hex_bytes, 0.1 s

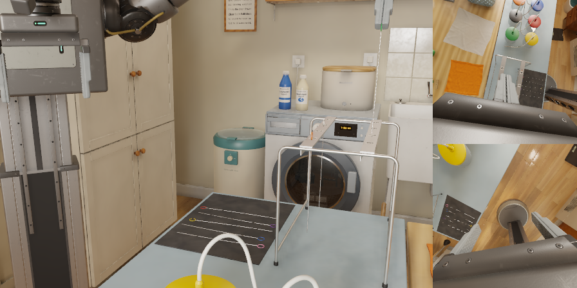R -274 85 683, 0 100 0, -92 0 -38, 110. L 293 -27 780, -20 87 -46, -92 0 39, 0. Camera 1263, 0 24 97, 100 1 0

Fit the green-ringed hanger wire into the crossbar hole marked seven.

8008008008008008000007F67FC818800800800FFF
